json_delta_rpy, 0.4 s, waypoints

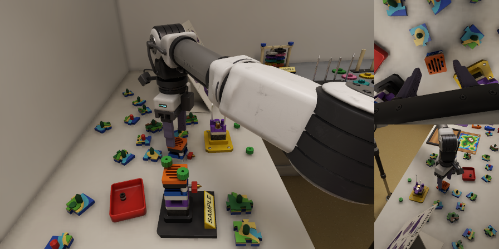R 747 -263 73, 1 -1 -100, -42 -91 0, 66. Base. Camera 740 219 386, -4 -86 -51, -100 8 -5

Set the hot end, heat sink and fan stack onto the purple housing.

{"arm": {"position": {"x": 0.8, "y": 1.4, "z": -15.9}, "rotation": {"roll": 0.0, "pitch": -0.1, "yaw": 0.5}, "grip": 0.49}, "base": {"forward": -0.2, "left": 0.0, "turn_left": 0.0}}
